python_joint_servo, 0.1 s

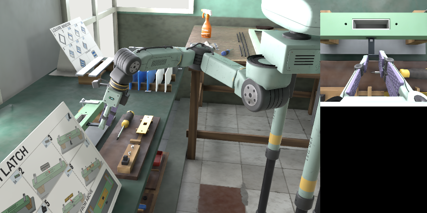R joints 70 93 -80 115 78 -85 -123, 746 -112 883, 37 -7 -93, -21 -98 -1, 27. Torso joints 618. Base. Camera 599 956 1419, -4 -91 -41, -100 4 1
arm.servo_j([1.219, 1.622, -1.403, 2.005, 1.369, -1.488, -2.138])
arm.gripper.move(0.027)
torso.move(0.618)
base.move(0.000, 0.000, 0.000)

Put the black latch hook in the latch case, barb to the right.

arm.servo_j([1.199, 1.614, -1.406, 1.965, 1.358, -1.486, -2.159])
arm.gripper.move(0.017)
torso.move(0.619)
